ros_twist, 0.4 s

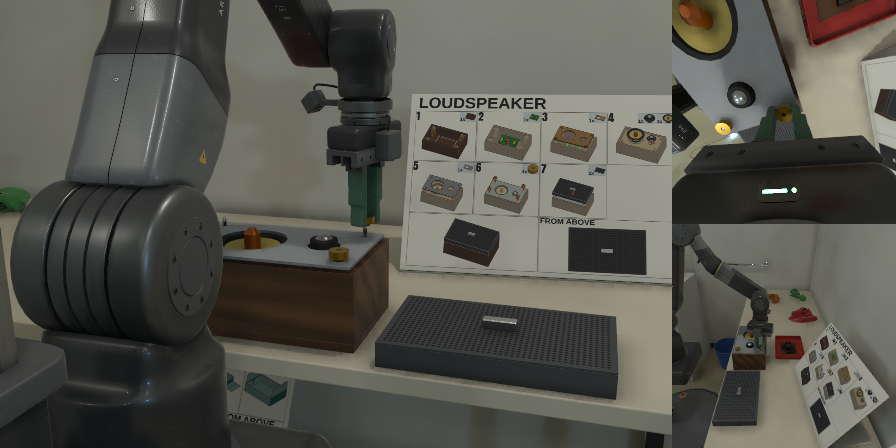R 521 -52 137, 0 0 -100, 97 -26 0, 22. Base. Camera -392 -328 381, 91 32 -26, 32 -95 -1

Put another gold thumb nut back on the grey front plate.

twist: {linear: {x: 0.000, y: -0.001, z: -0.031}, angular: {x: 0.00, y: 0.00, z: 0.00}}
gripper: {position: 0.000}
cmd_vel: {linear: {x: 0.000, y: 0.000}, angular: {z: 0.000}}
